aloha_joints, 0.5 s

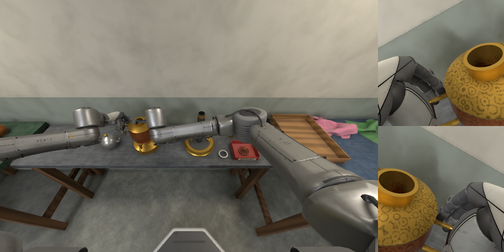R joints 72 12 -84 91 28 -77 104, 638 180 146, 7 16 -98, 100 1 8, 47, tips 13 18 134, 25 83 136, 6 78 136, -11 79 131. L joints 47 79 -74 115 30 -38 82, 636 347 146, 8 -17 -98, -100 -1 -8, 48, tips 13 -18 134, 25 -85 136, 6 -81 136, -11 -78 131. Torso joints 704. Base. Head 0 46. Camera 137 3 683, 69 0 -72, 0 -100 0
[0.820, 1.375, -1.283, 2.011, 0.521, -0.667, 1.435, 0.47, 0.013, -0.018, 0.134, 0.025, -0.085, 0.136, 0.006, -0.081, 0.136, -0.011, -0.078, 0.131, 1.256, 0.216, -1.460, 1.583, 0.483, -1.352, 1.824, 0.45, 0.013, 0.018, 0.134, 0.025, 0.083, 0.136, 0.006, 0.078, 0.136, -0.011, 0.079, 0.131, 0.704, 0.000, 0.000, 0.000, 0.000, 0.800]

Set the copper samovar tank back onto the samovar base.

[0.819, 1.377, -1.282, 2.014, 0.520, -0.667, 1.436, 0.28, 0.015, -0.036, 0.131, 0.024, -0.074, 0.134, 0.006, -0.074, 0.134, -0.011, -0.077, 0.131, 1.256, 0.216, -1.460, 1.585, 0.482, -1.353, 1.825, 0.26, 0.014, 0.040, 0.130, 0.024, 0.070, 0.133, 0.006, 0.070, 0.133, -0.011, 0.074, 0.131, 0.704, 0.000, 0.000, 0.000, 0.000, 0.800]
